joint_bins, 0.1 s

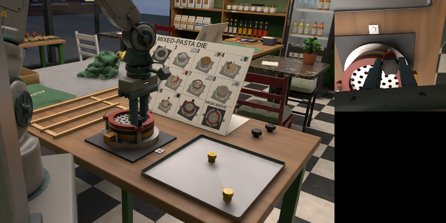R joints 17 20 -45 130 23 38 63, 260 -309 101, 0 0 -100, -62 79 0, 28. Torso joints 540. Base. Camera -528 -142 437, 89 -28 -36, -29 -96 3

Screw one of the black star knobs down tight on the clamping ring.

120 131 117 128 136 131 165 1 128 128 128 128
